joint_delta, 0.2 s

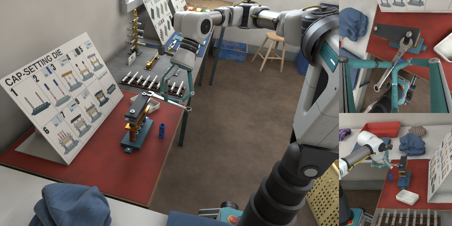R joints 75 63 -76 121 -91 61 -21, 452 -76 122, 17 49 -85, -20 -83 -52, 4, tips 0 -17 168, 4 1 166, -4 0 166. Torso joints 312. Base. Camera 313 574 597, 15 -79 -60, -96 -25 9

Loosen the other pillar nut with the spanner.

R497490500478509500485504t500517489i484492488m518492489 B500500500
